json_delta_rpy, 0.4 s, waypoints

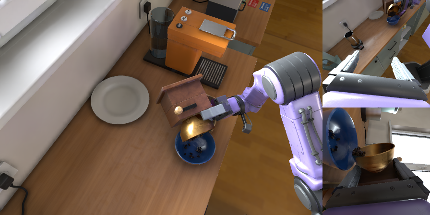R 229 -561 1016, 100 7 1, -3 27 96, 93. L 410 57 1169, 10 -83 -55, -91 14 -39, 94. Camera 510 -269 1689, -22 -47 -85, -94 34 6

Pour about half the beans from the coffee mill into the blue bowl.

{"right": {"position": {"x": 1.1, "y": -10.2, "z": 1.7}, "rotation": {"roll": 8.5, "pitch": 0.3, "yaw": 0.1}, "grip": 0.89}, "left": {"position": {"x": -0.4, "y": 1.0, "z": 0.1}, "rotation": {"roll": -0.1, "pitch": 0.0, "yaw": 0.0}}}
